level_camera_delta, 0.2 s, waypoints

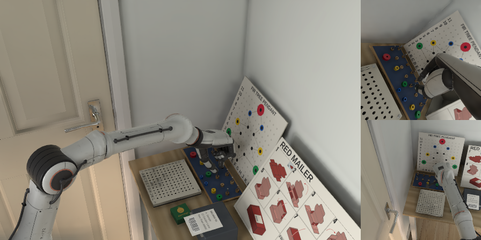R 111 1104 1155, 24 96 -11, 69 -9 72, 1, tips 21 50 176, 23 83 178, 9 61 105, -14 57 94, -30 55 84. Base. Camera 1169, -1 61 79, 100 2 0

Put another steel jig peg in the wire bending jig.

R500503500500500500501t500500500i500500500m500500500r500500500l501500500 B500500500
